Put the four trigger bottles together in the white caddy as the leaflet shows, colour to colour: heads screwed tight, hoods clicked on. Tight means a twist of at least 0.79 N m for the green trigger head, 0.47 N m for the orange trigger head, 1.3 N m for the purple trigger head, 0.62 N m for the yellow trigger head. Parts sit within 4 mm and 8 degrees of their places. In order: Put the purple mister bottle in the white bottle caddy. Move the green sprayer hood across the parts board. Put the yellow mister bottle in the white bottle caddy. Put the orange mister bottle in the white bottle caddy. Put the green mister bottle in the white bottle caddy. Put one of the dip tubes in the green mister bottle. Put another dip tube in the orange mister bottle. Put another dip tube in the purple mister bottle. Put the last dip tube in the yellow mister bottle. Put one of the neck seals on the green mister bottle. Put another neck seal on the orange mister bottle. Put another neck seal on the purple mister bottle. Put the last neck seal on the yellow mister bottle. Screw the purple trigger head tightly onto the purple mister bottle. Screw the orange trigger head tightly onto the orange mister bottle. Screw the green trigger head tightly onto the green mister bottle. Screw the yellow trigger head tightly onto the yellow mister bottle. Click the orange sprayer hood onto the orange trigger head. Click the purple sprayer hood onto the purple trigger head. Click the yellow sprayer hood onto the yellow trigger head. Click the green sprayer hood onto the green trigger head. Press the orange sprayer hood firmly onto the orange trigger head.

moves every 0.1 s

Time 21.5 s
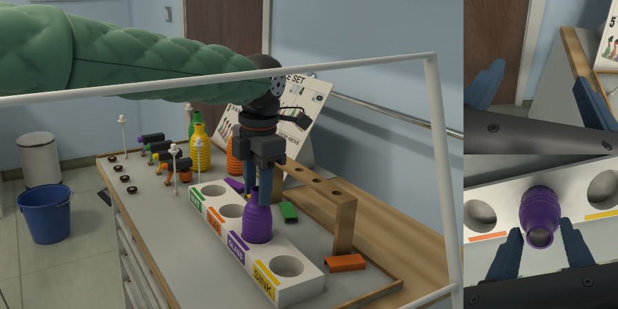C523 R509597421500600500545500410044e412516342 L432593613589540521523500403078e274565666

R499498499
R499493499
R499487499
R499485499
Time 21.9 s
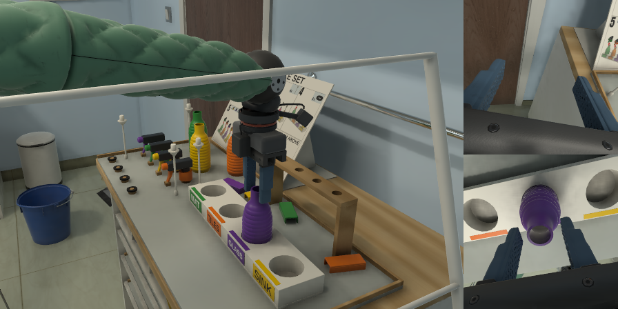C523 R509595421500600500545500410044e412515342 L432593613589540521523500403078e274565666

R499487499e503496508
R499492499
R499496499
hold
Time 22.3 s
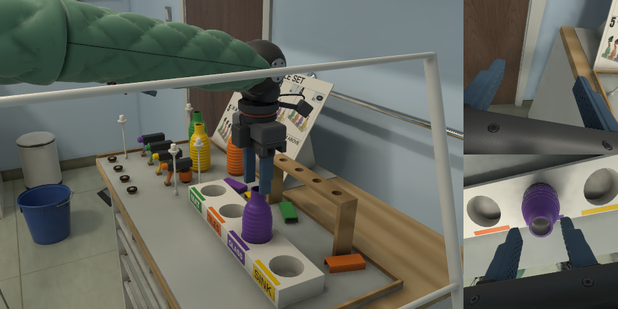C523 R509592421500600500545500410044e411513343 L432593613589540521523500403078e274565666

hold
R501494507502500496460
R504490518504500493460
R506494532505500491460
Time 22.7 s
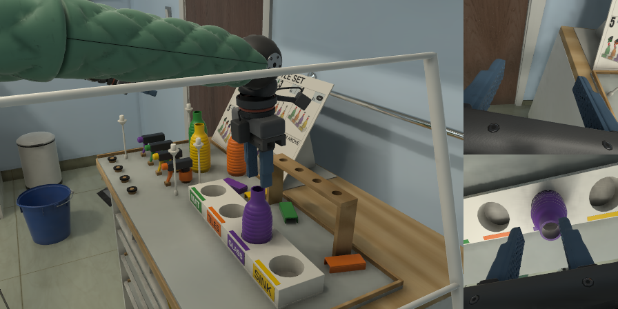C523 R510589426507600503545500410030e411512343 L432593613589540521523500403078e274565666

R508504544505500491460
R509512549505500491500e518504528
R509517548505500491500
R508524542506500489500
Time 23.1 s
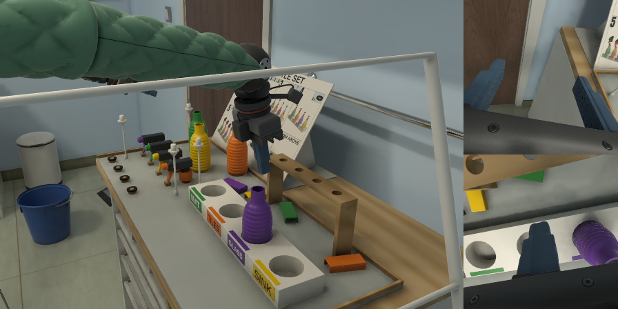C523 R515596447520598510545500410000e416513352 L432593614589541521523500403078e274565666

R507532535507500488500 L499497498500500500500
R506538524507500488500 L499497498
R504542517506499489500e512519510
R503538509504499492500e511519508
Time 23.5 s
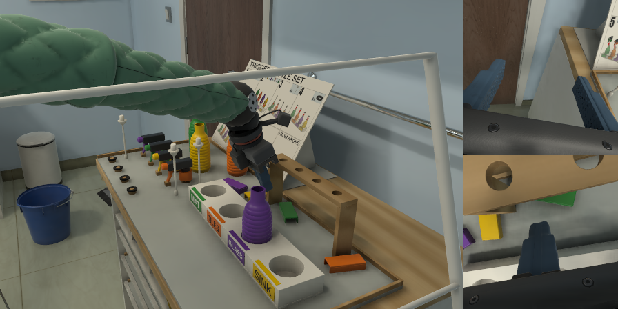C523 R518612457535592517545500411000e421519355 L432593613589541521523500403078e274565666

R503527504503500495500e510523503
R501514500
R500503498
R499498499
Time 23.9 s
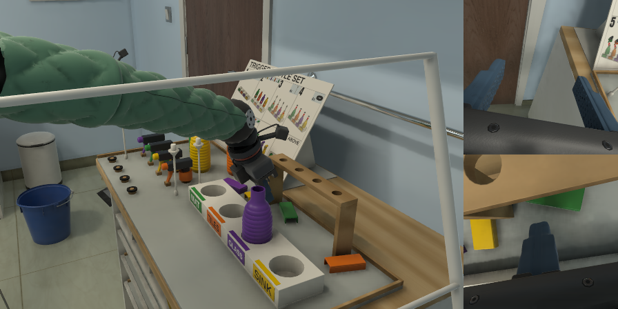C523 R519618458537591519545500411000e422523355 L432593613589541521523500403078e274565666

hold
hold
hold
R502505500
R504511501
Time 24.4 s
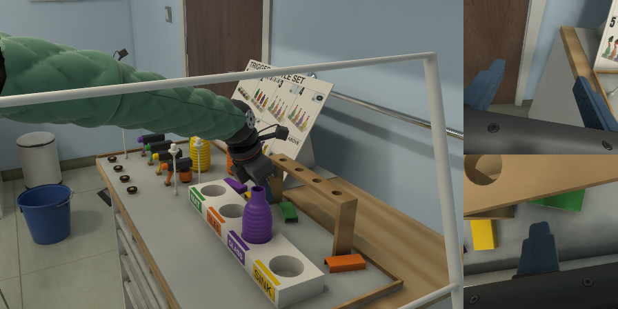C523 R519619458537591519545500411000e423524355 L432593613589541521523500403078e274565666

R505513502
R504512502
R504510501
R505508500
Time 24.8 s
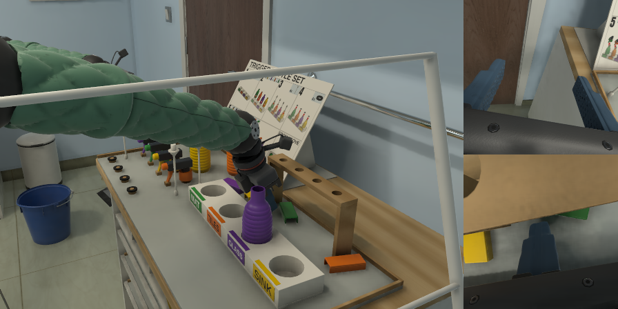C523 R521625459537591519545500411000e425528357 L432593613589541521523500403078e274565666

R508504498
R510501495
R511499493
R509498494
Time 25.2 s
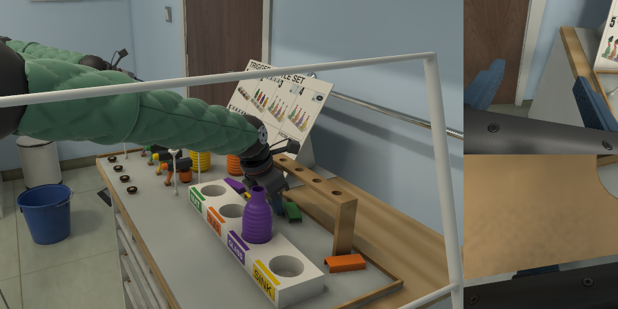C523 R526626458537591519545500411000e426530358 L432593613589541521523500403078e274565666

R501497497
R493494499
R487487497
R484481493
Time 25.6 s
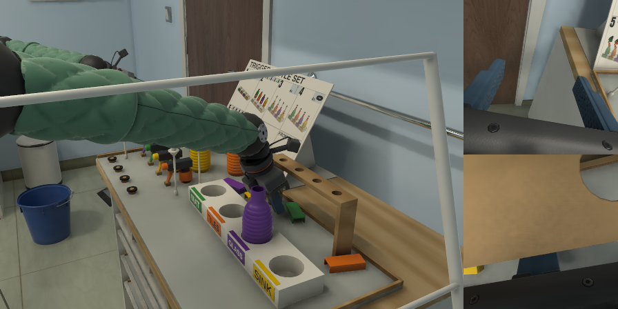C523 R524624457538591519545500411000e425529357 L432593613589541521523500403078e274565666

R484479491e494489494
R487481492
R492488496
hold
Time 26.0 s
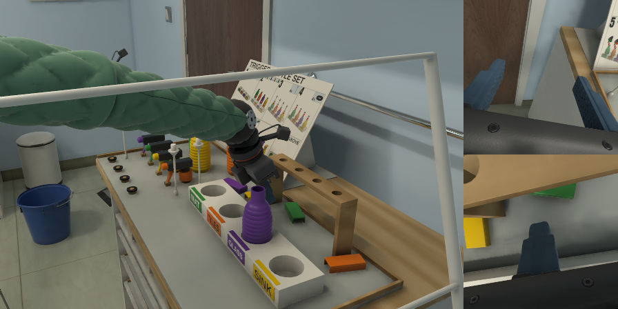C523 R519617454538591519545500411000e421524352 L432593613589540521523500403078e274565666

hold
hold
R499485498501499497540
R500471495503498494540
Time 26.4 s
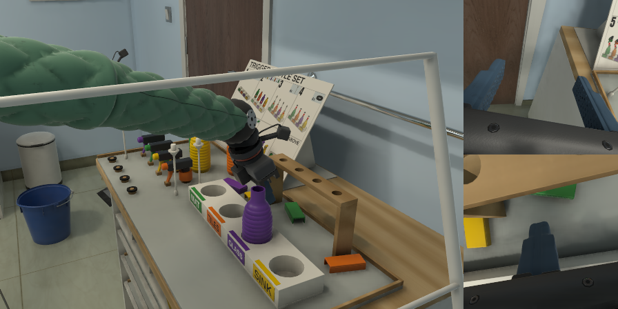C523 R519616455538590519545500411000e420523352 L432593613589541521523500403078e274565666

R500462488506497490540
R500468482507496489540
R506489488505497491540
R512513499503498495533e508512506
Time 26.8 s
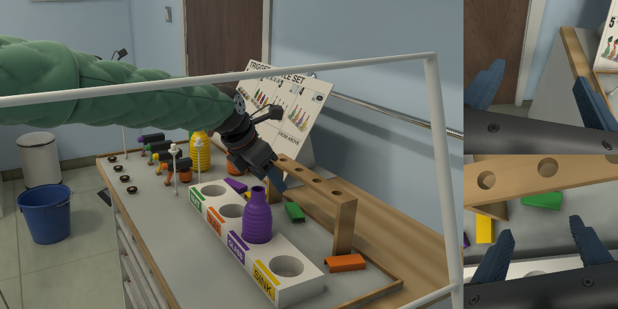C523 R520604449550582528549500413073e414522341 L432592613589540521523500403078e274565666

R515527509501499498500
R516527510
R514523509
R511518505
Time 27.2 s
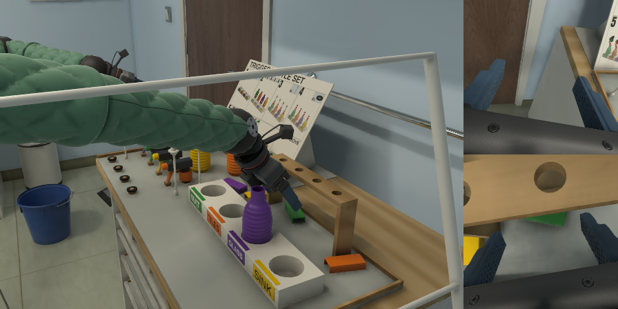C523 R527616453550581529550500413086e420528347 L432593614589541521523500403078e274565666

R505509502
R500503500
hold
hold
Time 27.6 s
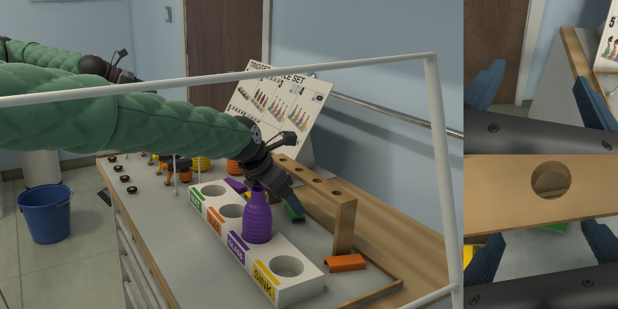C523 R528618454551581529550500413086e421529349 L432593613589541521523500403078e274565666

hold
hold
R504505502
R508512505
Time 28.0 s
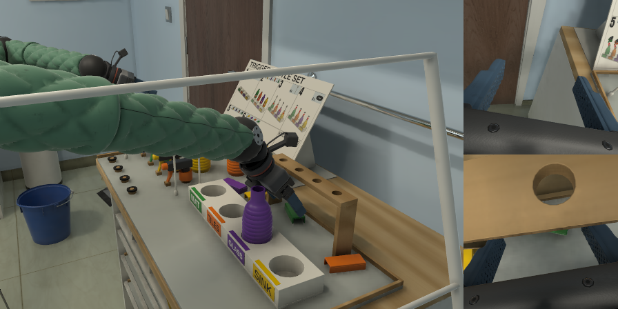C523 R530620455551581529550500413086e422530350 L432593613589541521523500403078e274565666

R510516506e512512518
R509515505501500499500e511512516
R505507502
R500501500
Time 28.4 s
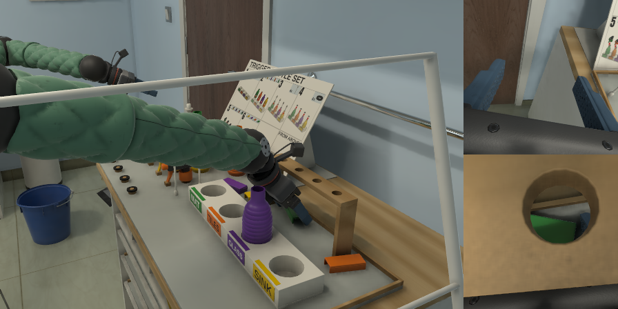C523 R533625457551581530550500413086e425533354 L432593613589541521523500403078e274565666

R498498499500500500500
hold
hold
hold
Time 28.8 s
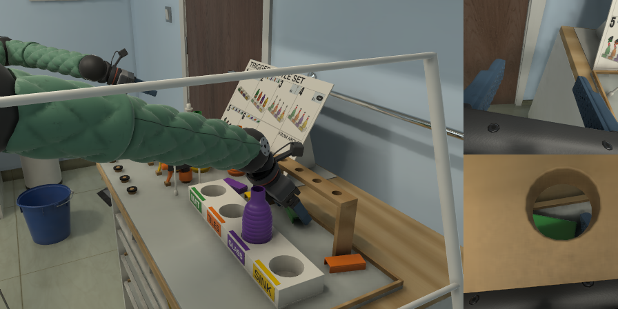C523 R533625457551581530550500413086e425533354 L432593613589541521523500403078e274565666

hold
R499498499500500500460
R499498499500500500460
R499498499500500500460
R499499499500500500460
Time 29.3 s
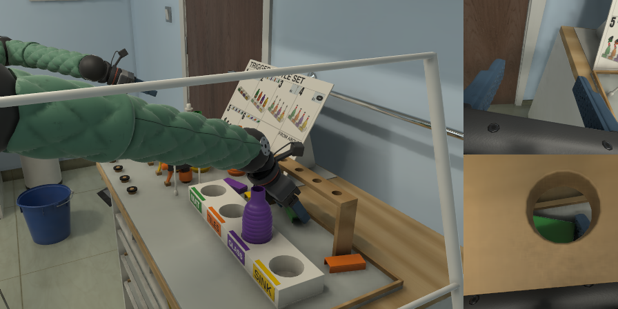C523 R533625457551581529550500413075e425533354 L432593613589541521523500403078e274565666

R499499499500500500490
R499499499500500500490
R495494497500500500490
R489485493
R484477490
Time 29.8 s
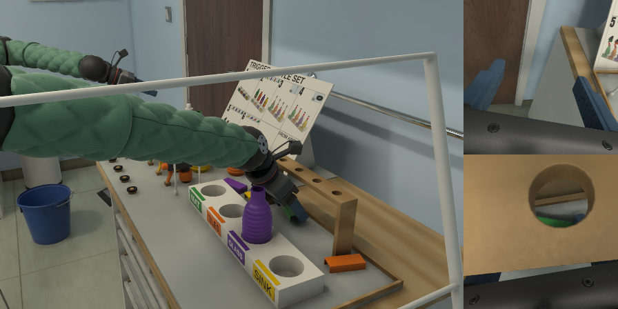C523 R531623456551581529550500413075e423532352 L432593613589541521523500403078e274565666

R482474488
R480474488e490488488
R480474487e489488487
R480474488500500500500e488489486
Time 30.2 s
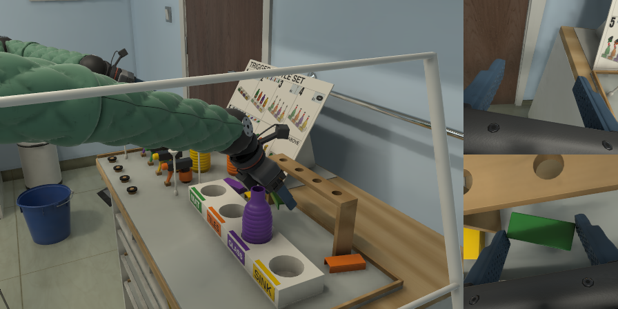C523 R523613451551581529550500413075e417525344 L432593613589541521523500403078e274565666

R481474488e488491486
R477476492500502500500
R468480498500506500500e492498489
R459487505500507500500e494504489
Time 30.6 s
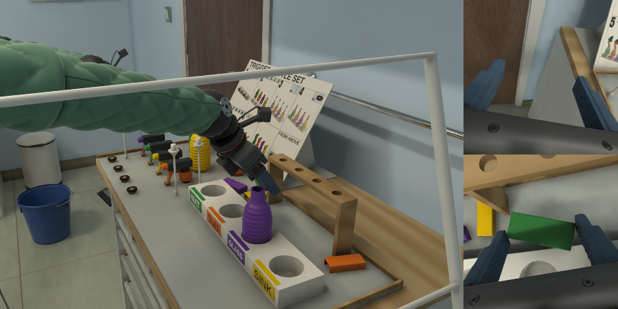C523 R513603449553581527547500412075e411521337 L432593613589541521523500403078e274565666

R452496507500507500500e495502492
R447500510500507500500e496497496
R446502510500507501500e498495500
R446503510500507501500e500495502
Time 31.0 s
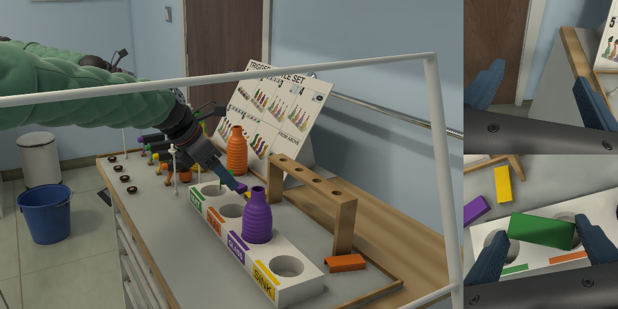C523 R492602453555581522537500407075e407520333 L432593613589541521523500403078e274565666

R446503509500507501500e501496504
R448504509500507500500e503496507
R447504510500508500500e506496511
R447503510500508501500e507494512
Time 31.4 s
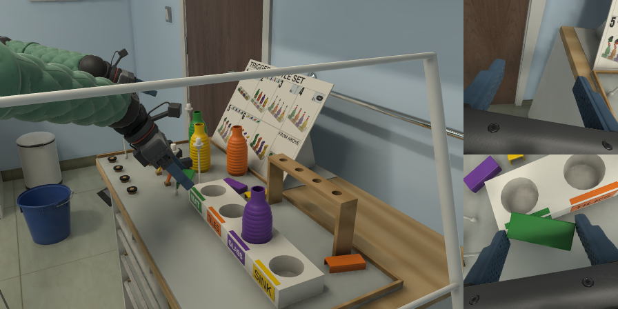C523 R470604458557580516527500404075e407518334 L432593613589541521523500403078e274565666

R446503510500507501500e508493515
R448505511500508500500e512495521
R450509513500509500500e517496528
R462519516500510501500
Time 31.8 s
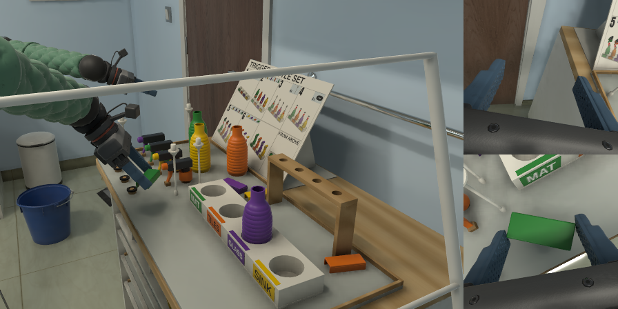C523 R448607464559580509515500401075e411515342 L432593613589541521523500403078e275565666

R485531519500511501500
R504536519500510500500e531519544
R514530514500507500500
R512521507500504500500
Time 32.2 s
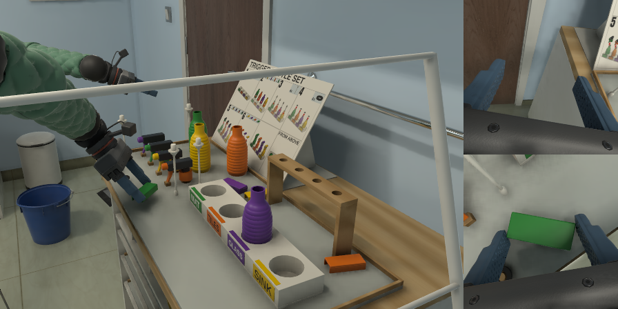C523 R448620471559581501501500400075e422521357 L432593614589541521523500403078e275565666

R505516501
R500511499
hold
hold
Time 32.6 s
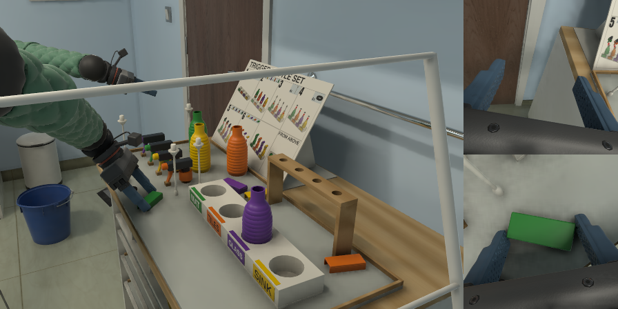C523 R449625472559581500500500400075e425525359 L432592613589541521523500403078e275565666

hold
hold
R499499499500500500514
R499499499500500500511
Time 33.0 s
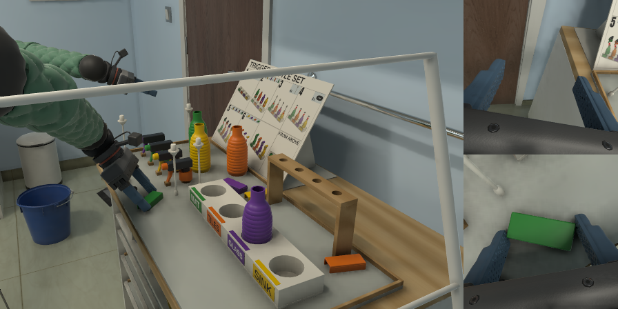C523 R449625472559581500500500400081e425525359 L432593613589541521523500403078e275565666

hold
hold
R497495499
R492489499e499493503
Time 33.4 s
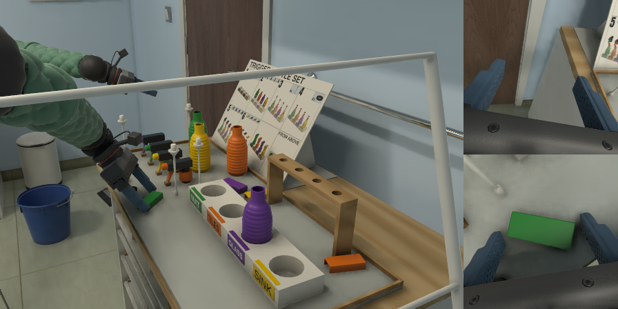C523 R449624472559581500500500400086e425525359 L432593613589541521523500403078e275565666

R491488499e498491503
R494493499e500496503
hold
hold
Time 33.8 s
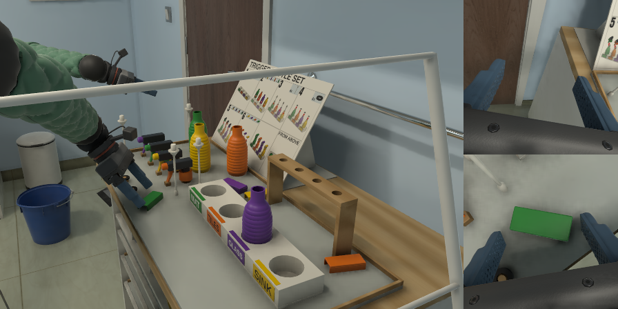C523 R447622472559581500500500400086e424522359 L432593613589541521523500403078e275565666

hold
R499486499500500502460
R498472499500500504500
R498458500500500507500e488479492
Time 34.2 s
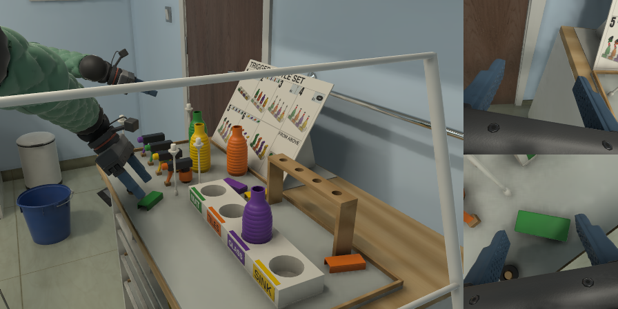C523 R447615472555583500500500400064e422519357 L432593613589541521523500403078e275565666

R499452502500500509500e486475493
R503450508500500511500e489476499
R508453515500500512500e495482508
R514459525500500513500e503488520
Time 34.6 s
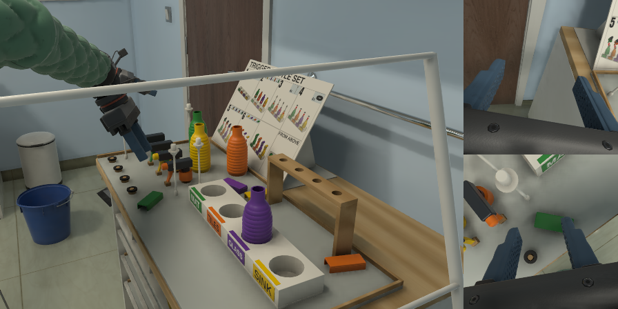C523 R449595477541591500500500400046e417509356 L432593613589541521523500403078e275565666

R518469532500500513500e510495530
R522477539500500512500
R524484541500500511500
R525489541500500510500
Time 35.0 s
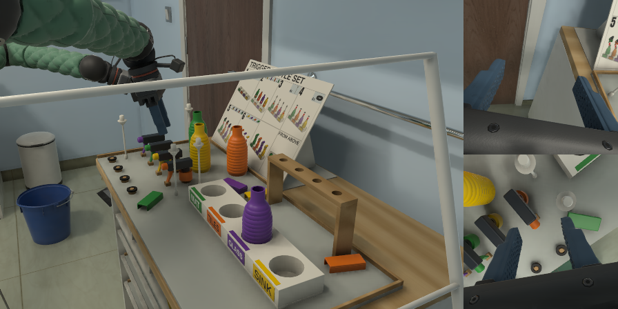C523 R459587493524597500500500400046e422508369 L432593614589541521523500403078e275565666

R525490541500500510500
R525491542500500508500
R525493542500500507500e515510552
R525495542501500508500
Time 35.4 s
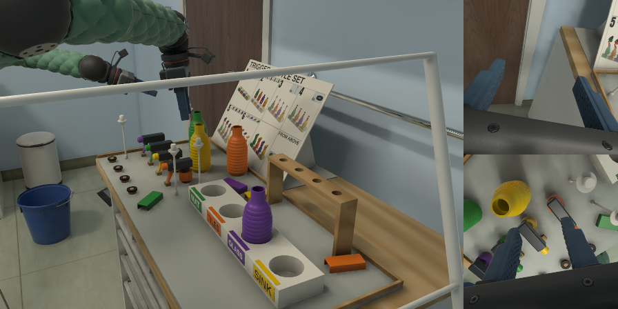C523 R471584511512599499500499400046e428511388 L432593613589541521523500403078e275565666

R523499539501500510500
R515508525500500508500
R506514511500500506500
R501510502
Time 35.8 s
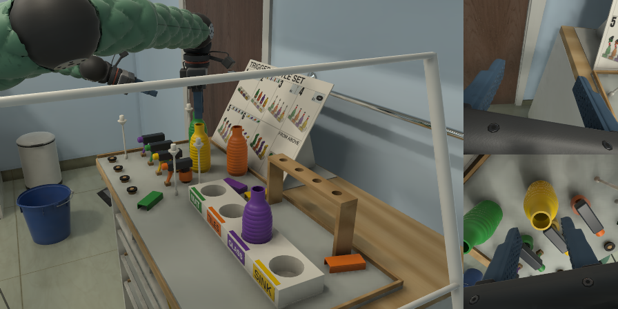C523 R476588521500600500500500400046e433518402 L432593613589541521523500403078e275565666

R499503498
hold
hold
hold
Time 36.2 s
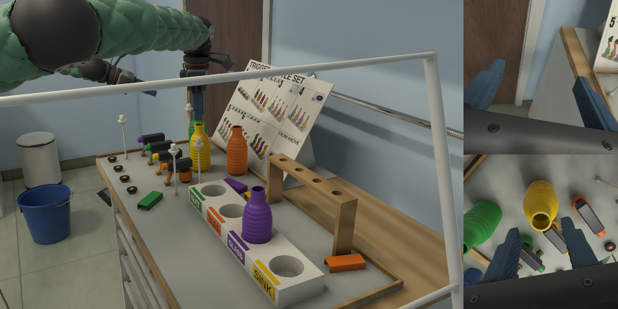C523 R476588521500600500500500400046e433519402 L432593613589541521523500403078e274565666

hold
R499509499
R499519498
R499523498
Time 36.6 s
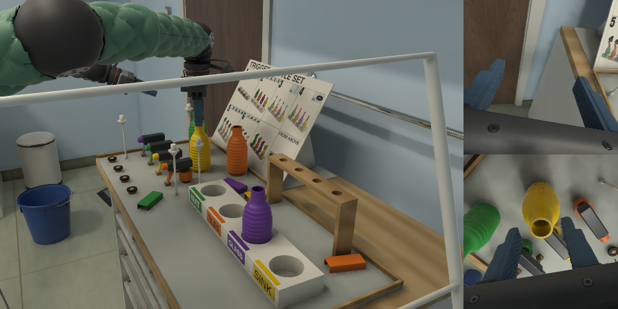C523 R476594521500600500500500400046e434521402 L432593613589541521523500403078e275565666

R499520499
R499511499
R499503499
hold
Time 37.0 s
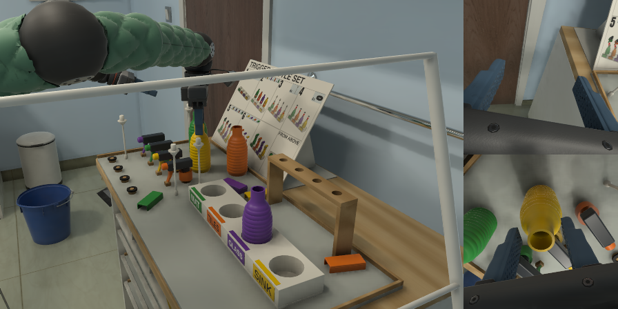C523 R476599521500600500500500400046e435524402 L432593613589541521523500403078e275565666

hold
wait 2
R499498499500501500460
R499498499500501500460
R499498499500500500460
